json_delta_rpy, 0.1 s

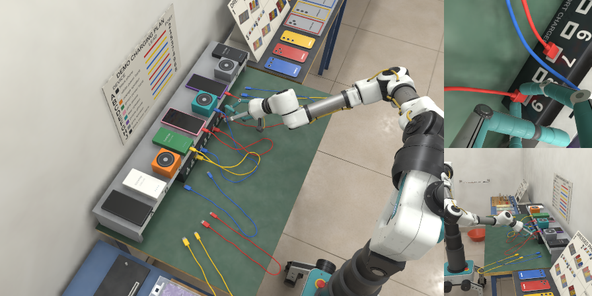R 673 -366 38, 75 7 -66, 66 3 75, 39, tips 0 53 154, 12 2 200, -12 3 200. Base. Camera 223 572 1385, 25 -49 -83, -90 -44 -1

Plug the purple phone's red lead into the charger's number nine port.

{"arm": {"index": {"index_x": 22.7, "index_y": 4.2, "index_z": 4.5}, "middle": {"middle_x": -22.6, "middle_y": 5.1, "middle_z": 4.7}}}
